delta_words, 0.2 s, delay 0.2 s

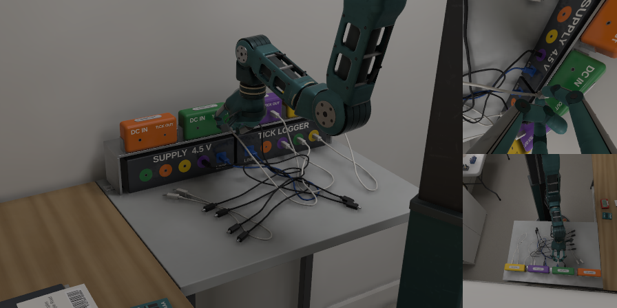R 2 604 1427, -33 75 57, -37 -66 65, 21, tips 0 30 106, 11 6 152, -11 7 152. Base. Camera 1563, 0 43 90, 100 0 0

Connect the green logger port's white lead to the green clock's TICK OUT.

R left 5 up 1 away 7 tipnear 1 tipright 1 close 15t500500500i482490489m518489489
